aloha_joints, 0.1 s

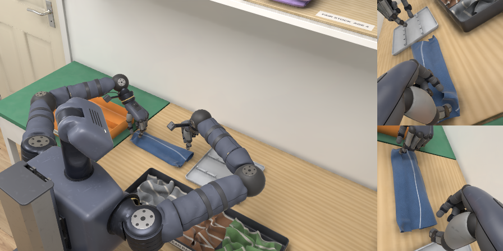R joints 98 28 -94 95 87 -54 17, 561 7 113, 0 0 -100, 60 80 0, 12, tips 15 27 124, 15 66 125, 6 43 74, -10 40 66, -21 40 59. L joints 80 55 -79 82 119 -78 -58, 531 252 51, -14 -2 -99, -10 99 0, 15, tips 15 -26 124, 15 -68 126, 7 -43 74, -10 -40 66, -21 -40 59. Torso joints 545. Camera -437 -707 1183, 64 45 -62, 61 -79 5
[1.392, 0.951, -1.372, 1.431, 2.080, -1.364, -1.008, 0.15, 0.015, -0.026, 0.124, 0.015, -0.068, 0.126, 0.007, -0.043, 0.074, -0.010, -0.040, 0.066, -0.021, -0.040, 0.059, 1.715, 0.489, -1.635, 1.655, 1.518, -0.935, 0.298, 0.13, 0.015, 0.027, 0.124, 0.015, 0.066, 0.125, 0.006, 0.043, 0.074, -0.010, 0.040, 0.066, -0.021, 0.040, 0.059, 0.545]

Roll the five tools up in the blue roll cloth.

[1.373, 0.949, -1.374, 1.429, 2.071, -1.352, -1.018, 0.15, 0.015, -0.026, 0.124, 0.015, -0.068, 0.126, 0.007, -0.044, 0.073, -0.010, -0.040, 0.066, -0.021, -0.040, 0.060, 1.715, 0.488, -1.635, 1.655, 1.519, -0.935, 0.297, 0.13, 0.015, 0.028, 0.124, 0.015, 0.066, 0.125, 0.006, 0.043, 0.073, -0.010, 0.040, 0.066, -0.021, 0.040, 0.059, 0.545]
